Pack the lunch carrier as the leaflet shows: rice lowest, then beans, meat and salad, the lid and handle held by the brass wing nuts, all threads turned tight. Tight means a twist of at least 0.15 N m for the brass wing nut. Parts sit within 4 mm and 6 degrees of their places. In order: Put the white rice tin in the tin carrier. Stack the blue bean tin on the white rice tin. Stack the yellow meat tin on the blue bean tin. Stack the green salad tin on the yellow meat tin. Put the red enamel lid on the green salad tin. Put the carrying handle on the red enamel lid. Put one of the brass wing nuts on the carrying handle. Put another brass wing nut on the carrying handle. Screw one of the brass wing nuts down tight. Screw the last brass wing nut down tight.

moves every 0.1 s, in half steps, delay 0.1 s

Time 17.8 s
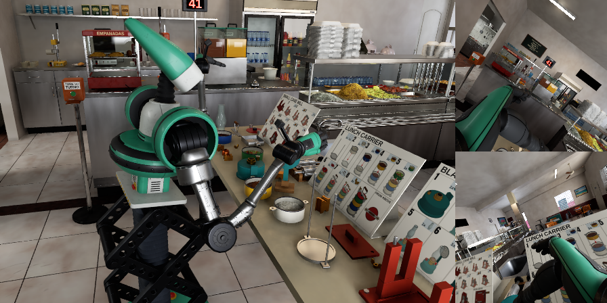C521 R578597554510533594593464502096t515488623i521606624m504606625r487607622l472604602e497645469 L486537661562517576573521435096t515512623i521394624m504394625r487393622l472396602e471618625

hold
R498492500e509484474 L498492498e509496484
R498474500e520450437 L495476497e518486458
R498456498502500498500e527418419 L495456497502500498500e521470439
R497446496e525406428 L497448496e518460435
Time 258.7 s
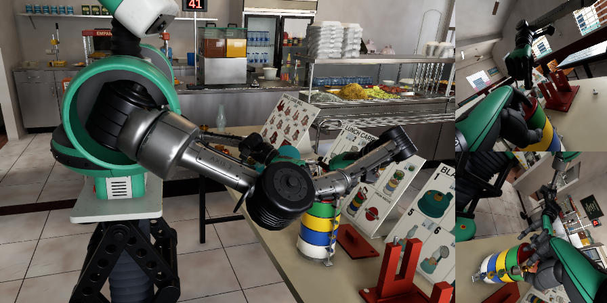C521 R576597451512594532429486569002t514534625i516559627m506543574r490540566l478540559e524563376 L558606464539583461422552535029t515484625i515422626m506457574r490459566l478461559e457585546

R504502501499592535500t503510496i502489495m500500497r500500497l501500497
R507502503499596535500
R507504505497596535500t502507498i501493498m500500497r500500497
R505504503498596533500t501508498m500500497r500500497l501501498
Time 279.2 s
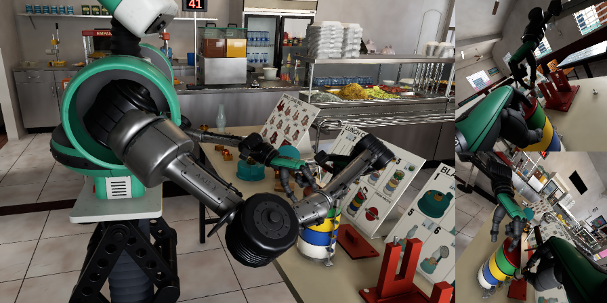C521 R576598450505597523502477597001t515535624i516558625m506543569r491540560l480539555e515570362 L558606464539584461422552535029t515484625i515422625m506457574r490459566l478461559e457585546

Rm500501498r499502499
R502502502500506502500m500501500l500501500
R504502501500540510500t502505499i500496499
R504502501500574520500t502504499i500497499
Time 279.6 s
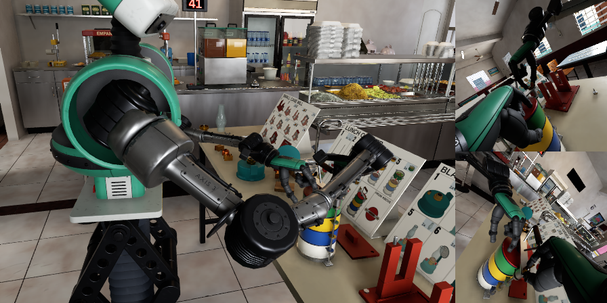C521 R576598450505597522506477597002t515535624i516558625m506544567r490541559l479540554e515571362 L558606464539583461422552535029t515484625i515422625m506457574r490459566l478461559e457585546

R504502501496592521500
R504500501492590520500t504507498i501496499
R505500503494562513500t506508498i501495499m500500499
Rt504508498i501493498m500500498r500501499l500501499
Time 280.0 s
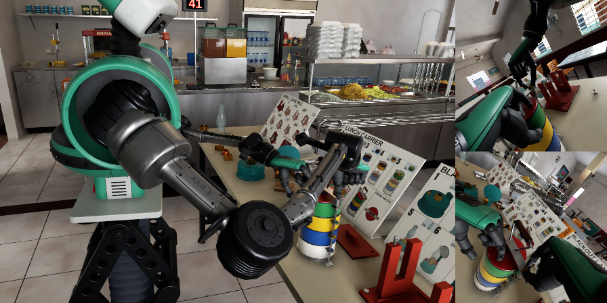C521 R576598450503599516563486577001t514535624i516559625m506544567r490541559l479540554e512571357 L558606464539584461422552535029t515484625i515422625m506457574r490459566l478461559e457585546

Rt501506498m500500497r500501498l500501498
Rt500507498
Rt501506499i500495499
Rt501503499i500498499
R504502499497518505500m500500502r500500501l500499501
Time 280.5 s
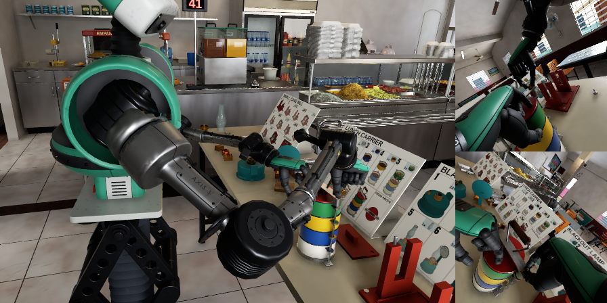C521 R577598451503599516567487573001t513535624i516557625m506544564r490542557l478541552e512571358 L558606464539584461422552535029t515484625i515422625m506457574r490459566l478461559e457585546

R504504501495554515500t502504499i501497499r500500502
R506502501498582521500t501503499i500497499l501499502
R506502499505594524500i500496499m500500501
R506502497508580519500t502505499i500496499
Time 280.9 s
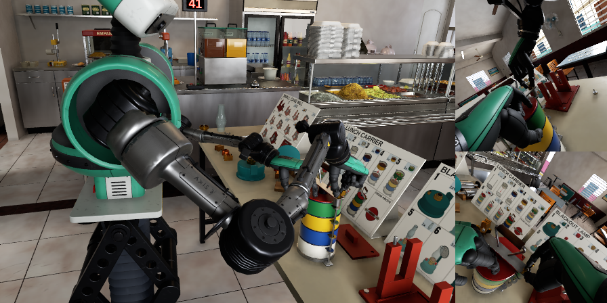C521 R577598451498599514591496541001t512535624i517558625m507544566r490542559l479540553e513573362 L558606464539584461422552535029t515484625i515422625m506457574r490459566l478461559e457585546

R504502497506546509500t502504499i500497499
Re505498503
Rt502504499 Li501514498
Rt502505499i500496499
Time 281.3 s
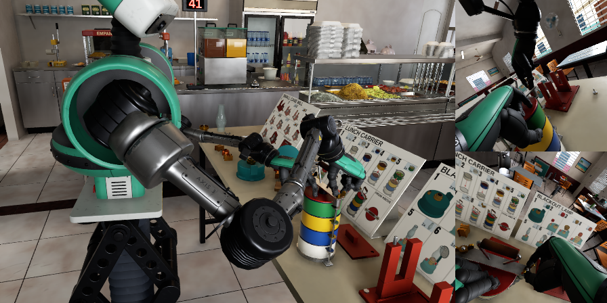C521 R577598451497598518599501514001t513535624i516557625m507544567r490542559l479540554e514575367 L558607464539583461422552535029t515484625i515422625m506457574r490459566l478461559e457585546

Rt502506499m500500499r500500499l500501499
R504502497504512501500t502508498i501494498m500500498r500500498
R501504496511542504500t502509498i501493498m500500497l500501498
R501504496520566506500r500501498
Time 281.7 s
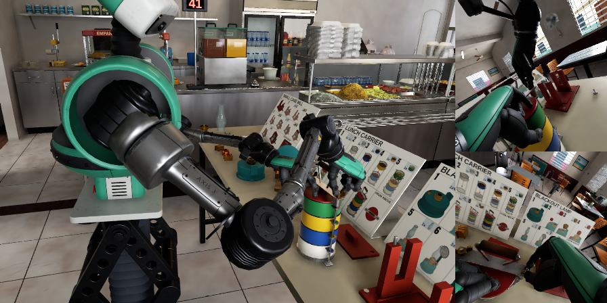C521 R577598450497598520600501507000t513536624i517557625m507544565r490542558l478541553e514575367 L558606464539583461422552535029t515484625i515422625m506457574r490459566l478461559e457585546

R499504496523576504500t503507498m500501498
R497506496521578502500r500501498l500501499
R498506498518578501500
R498506500515564501500e496514542
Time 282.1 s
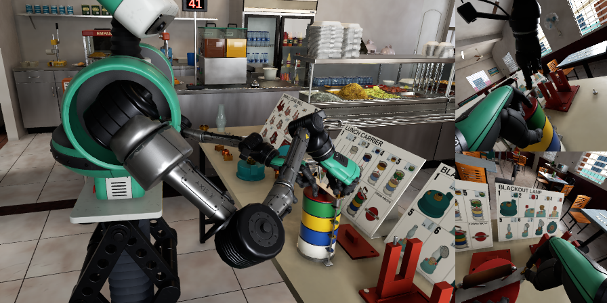C521 R577598450509594533590506456000t513539623i517556625m507545563r490543556l478542551e512580373 L558606464539584461422552535029t515484625i515422625m506457574r490459566l478461559e457585546

R500506500506534501500
Li501514499
hold
hold
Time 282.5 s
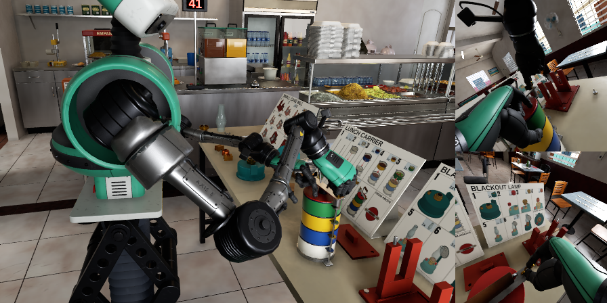C521 R576598450517592534578509438000t513539623i517556625m507545563r490543556l478542551e512582378 L558606464539584461422552535029t515484625i515422625m506457574r490459566l478461559e457585546

R504504501496482501500t502503499i500497498
R506502501494464499500t500501500i500499500
R506494501490452500500t500499500i500501500
R507484503488450500500t500498500i500502500
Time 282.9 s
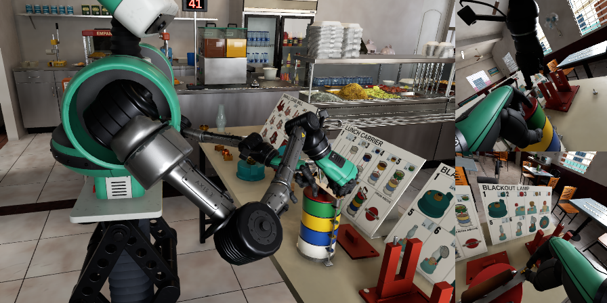C521 R577597450512593534587507451000t513538623i516556625m507545563r490543556l478542551e512581376 L558606464539583461422552535029t515484625i515422626m506457574r490459566l478461559e457585546

R507470503490456500500t500498500i500502500 Li501513498
R505464503490462500500t500497500i499503500m500500502r500499501l500499501
R505474503485450499500t501497501i499503501m500501504r500500503l500500503
R504490501481430496500t502497501m500499505r500498506l500499504
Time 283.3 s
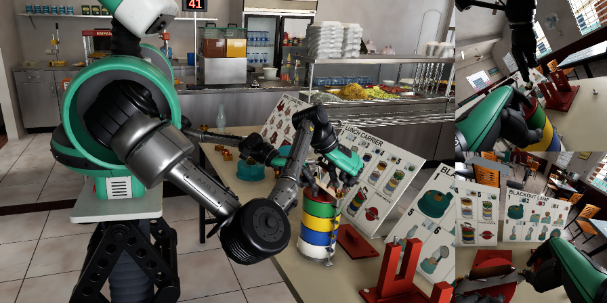C521 R577592450502596528598504479001t513536623i516559625m507545564r490543556l478542551e514577372 L558606464539583461422552535029t515484625i515423626m506457574r490459566l478461559e457585546

R504498501480412490500t502497501i500502500m500498507r500499503l501498506
R504500499485404485500i500501500r500498505e500472449 Li501513498
R502500500492402479500m500499505r500499505l500499502
R501502496497402476500l500500502
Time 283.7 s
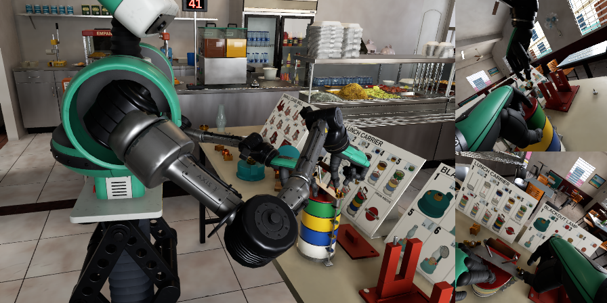C521 R577591450497599515592496540005t515533624i516561625m507543571r490541562l479540558e515572364 L558606464539583461422552535029t515484625i515423625m506457574r490459566l478461559e457585546

R501500496504400477500m499500502
R505502493510400480500
R505500493512400479500l501499501
R505502493510402476500
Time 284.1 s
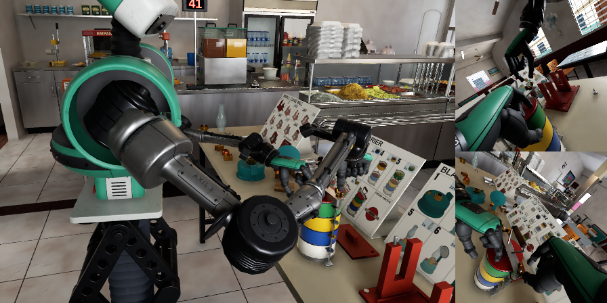C521 R577591449502598518543483589005t515532624i516562625m506543574r490540566l478540559e514569357 L558606464539584461422552535029t515484625i515423625m506457574r490459566l478461559e457585546

R502500498506402470500
R500502498506402466500
R500500500505402464500
R500502500503404463500 Li501512498
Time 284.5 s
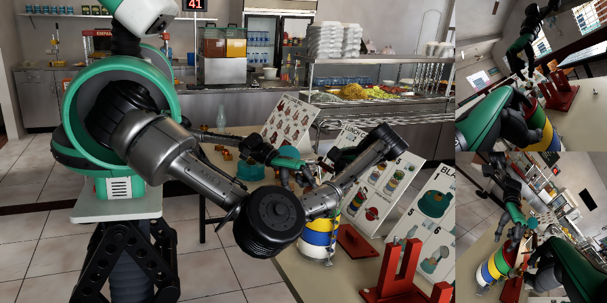C521 R577591448508596527473476593005t515532624i516562625m506543574r490540566l479539560e518568364 L558606464539583461422552535029t515484625i515423625m506457574r490459566l478461559e457585546

R500502502501404463500
R500504502503406463500
R501502504505412464500
R501504504508420468500
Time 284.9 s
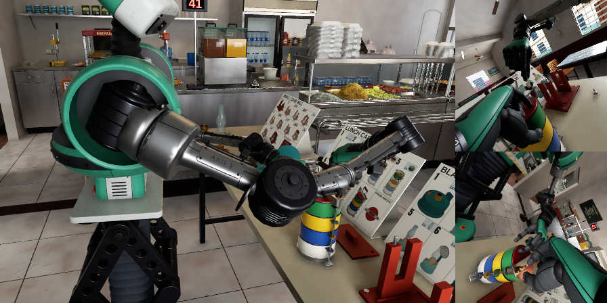C521 R577591449512592537416489554005t515532624i516562625m506543574r490540566l479539560e525561377 L558607464539584461422552535029t515484625i515422625m506457574r490459566l478461559e457585546

R500502502508438476500
R502502502507458484500
R502502502502478491500
Li501513499
